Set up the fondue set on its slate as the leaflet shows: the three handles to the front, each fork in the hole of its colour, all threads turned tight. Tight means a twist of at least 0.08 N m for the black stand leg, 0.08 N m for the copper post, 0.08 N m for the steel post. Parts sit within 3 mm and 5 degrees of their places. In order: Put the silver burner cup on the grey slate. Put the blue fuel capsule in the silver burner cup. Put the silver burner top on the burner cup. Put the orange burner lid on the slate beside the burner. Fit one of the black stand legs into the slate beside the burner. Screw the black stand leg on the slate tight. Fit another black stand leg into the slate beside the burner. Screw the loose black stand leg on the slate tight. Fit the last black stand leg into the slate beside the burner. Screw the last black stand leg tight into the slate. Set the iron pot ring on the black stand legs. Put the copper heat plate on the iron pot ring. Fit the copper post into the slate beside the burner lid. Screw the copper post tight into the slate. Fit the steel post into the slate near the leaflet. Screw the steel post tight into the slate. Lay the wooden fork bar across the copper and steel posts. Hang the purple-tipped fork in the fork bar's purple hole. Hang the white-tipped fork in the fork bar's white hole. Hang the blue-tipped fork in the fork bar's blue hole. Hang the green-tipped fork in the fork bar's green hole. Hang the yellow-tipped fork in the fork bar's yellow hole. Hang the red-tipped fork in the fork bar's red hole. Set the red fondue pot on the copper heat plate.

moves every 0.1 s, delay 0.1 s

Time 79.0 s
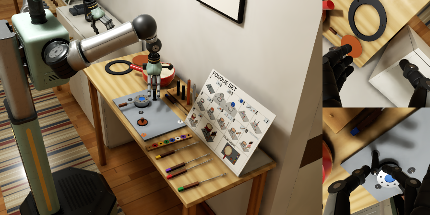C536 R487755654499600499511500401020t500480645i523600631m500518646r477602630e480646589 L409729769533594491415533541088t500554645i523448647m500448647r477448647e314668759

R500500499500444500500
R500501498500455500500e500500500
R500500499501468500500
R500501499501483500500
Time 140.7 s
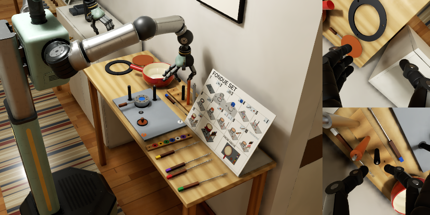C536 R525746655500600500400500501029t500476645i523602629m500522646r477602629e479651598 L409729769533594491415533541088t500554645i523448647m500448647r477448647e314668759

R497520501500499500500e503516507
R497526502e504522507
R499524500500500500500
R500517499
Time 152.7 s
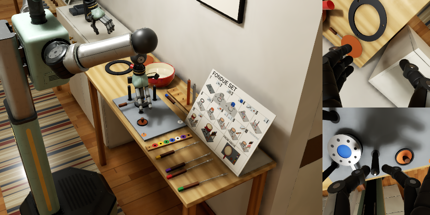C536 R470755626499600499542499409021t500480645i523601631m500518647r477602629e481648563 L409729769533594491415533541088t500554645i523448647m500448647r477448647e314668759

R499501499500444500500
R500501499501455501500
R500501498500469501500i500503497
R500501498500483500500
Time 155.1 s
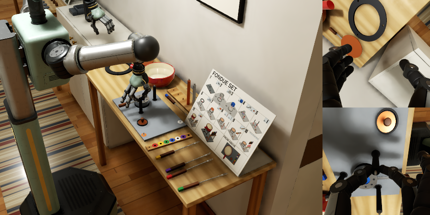C536 R469755626499600499408499460010t500484644i523579644m500512646r477585642e483655561 L409729769533594491415533541088t500554645i523448647m500448647r477448647e314668759

R500501498500559500500m500480491r500496502
R499501498500559500500
R499500498500559500500e500502499
R499501498500559500500e498490503
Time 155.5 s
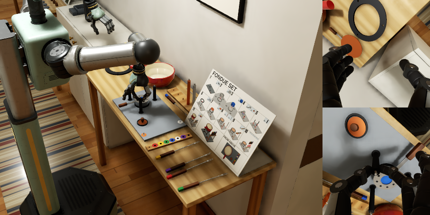C536 R470756626499600500411500545010t500484644i523577645m500512646r477581644e483658560 L409729769533594491415533541088t500554645i523448647m500448647r477448647e314668759

R499501498500559500500t500513495m500481491r500498501
R499500498500559500500e499498502
R499501498500559500500m500482492
R499501498500558500500t500512495
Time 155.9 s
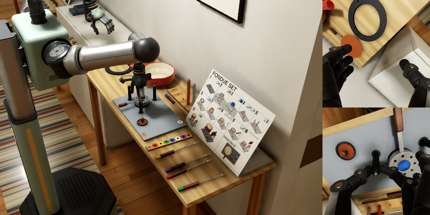C536 R470756626500600499479500598010t500484644i523577645m500512646r477580645e483656560 L409729769533594491415533541088t500554645i523448647m500448647r477448647e314668759

R499500498500558500500e501504498
R499501499500557500500m500483492e499492502
R499501499500545500500t500511495e498488504
R499500499500531500500t500511496
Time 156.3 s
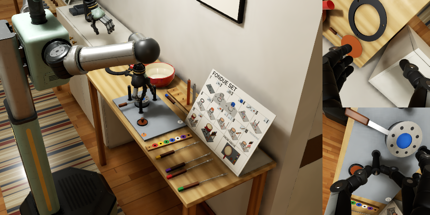C536 R470756626500600499558501581010t500485644i523577645m500513646r477579645e483657560 L409729769533594491415533541088t500554645i523448647m500448647r477448647e314668759

R499501499500517500500
hold
hold
hold
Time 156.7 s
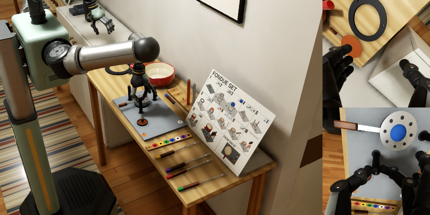C536 R470756626500600499574501567010t500485644i523577645m500513646r477579645e483656561 L409729769533594491415533541088t500554645i523448647m500448647r477448647e314668759

R499500499t500505498m500492497
R499499499500498500500t500499500m500499500
R499500499500489500500m500501500
R499500499500477500500t500499500
R499500499500462500500t500499500e499494500
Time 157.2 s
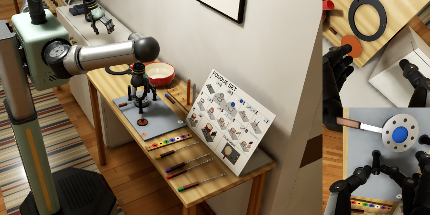C536 R470755626500600499569501572013t500483645i523577645m500514647r477579645e483656561 L409729769533594491415533541088t500554645i523448647m500448647r477448647e314668759

R499500499500449500500t500499500m500500499
R499501499500443500500t500498500m500502500e499493501
R499501499500441501500
R500501498500442500500m500501500e498492502
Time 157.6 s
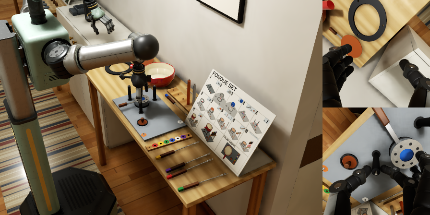C536 R469755626500600499507501600016t500482645i523577645m500515646r477579645e482654561 L409729769533594491415533541088t500554645i523448647m500448647r477448647e314668759

R500501499501443500500i500511494m500502500r500511494
R499500499500443500500t500499500i500517491r500516490
R499501498500442500500r500517489e498492503
R500501498500442500500i500513491r500512492
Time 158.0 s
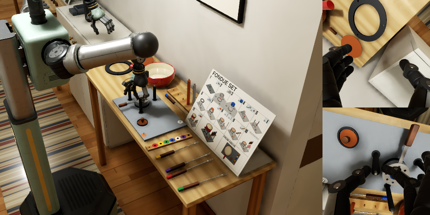C536 R469755626499600499429500570019t500481645i523585641m500517646r477587641e482652562 L409729769533594491415533541088t500554645i523448647m500448647r477448647e314668759

R500501499500442500500i500510492m500501500r500509493
R500501499500442500500i500508493r500506495e498492503
R500501498500442500500
R499500498501442500500i500503498
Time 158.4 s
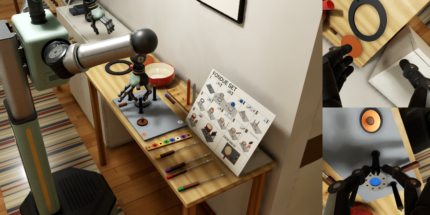C536 R470755626499600499402499481020t500480645i523600631m500518646r477601631e481649563 L409729769533594491415533541088t500554645i523448647m500448647r477448647e314668759

R499501498500442500500
R500501498500443500500r500501499e501502499
R500501499500443500500
R500501499500443500500
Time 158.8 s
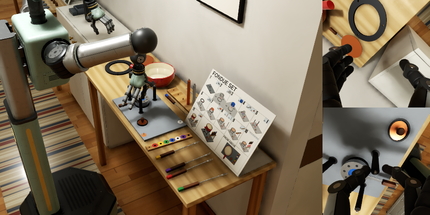C536 R469755626499600499443499418021t500480645i523603629m500519646r477602630e481648563 L409729769533594491415533541088t500554645i523448647m500448647r477448647e314668759

R500500499501442500500
R500500499501442500500
R500501499500443500500e501502498
R500501499500442500500
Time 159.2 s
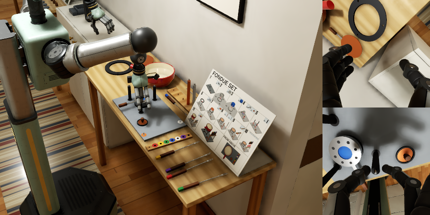C536 R470755626499600500535500406021t500480645i523603629m500519646r477602629e481647563 L409729769533594491415533541088t500554645i523448647m500448647r477448647e314667759

R500501499500444500500
R500501499500455500500
R500501499500469500500
R500501499501483500500
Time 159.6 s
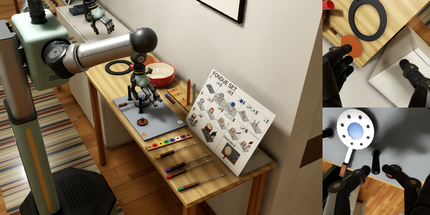C536 R470755626499600499589500454021t500480645i523603629m500519646r477602629e481648563 L409729769533594491415533541088t500554645i523448647m500448647r477448647e314668759

hold
R499501498
hold
Rt500501500m500499500
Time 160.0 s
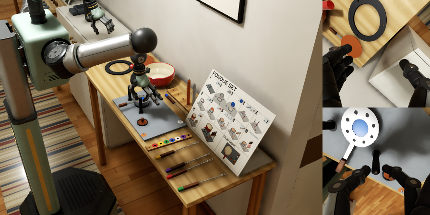C536 R470755626499600500593501463021t500480645i523603629m500519646r477602629e481648562 L409729769533594491415533541088t500554645i523448647m500448647r477448647e314668759

Rt500505500m500496500
R500502498499500499500
Rm500495500
R499501499500502500500t500501499m500497499e499497502
R500501499500511500500t500507497i500498502m500490496r500496503e499497501
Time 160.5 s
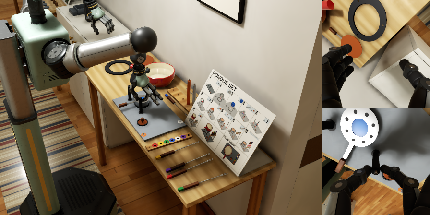C536 R470755626500600499593500463014t500483645i523603629m500515647r477602629e481648563 L409729769533594491415533541088t500554645i523448647m500448647r477448647e314668759

R500501498500523500500t500512495i500494505m500482492r500494505
R500501498500539500500t500515494i500492506m500479490r500494505
R499501498500552500500t500516493i500493506m500479489r500494505e501504498
R499501498500557499500t500517493i500494505m500478489r500494505
